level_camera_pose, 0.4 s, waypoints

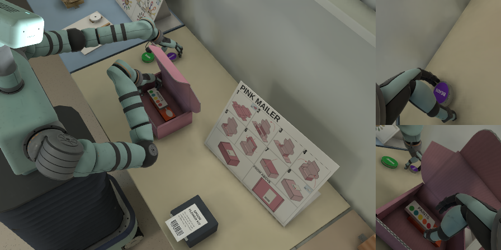R -145 1094 894, 3 100 2, 85 -4 53, 50, tips 13 8 105, 18 71 105, 4 70 105. L -73 1195 1175, 3 100 1, -98 3 -21, 69, tips 13 2 104, 18 -80 106, 3 -79 105. Base. Camera 1207, 0 83 56, 100 0 0
R464773474503600502585496553050t500500500i500500500m500500500 L482799544503600501402503479069t500500500i500500500m500500500 B500500500

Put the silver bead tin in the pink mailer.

R464773473503600502585496553050m500501500 L482799544503600501402503479054t500491500i500506500m500508500
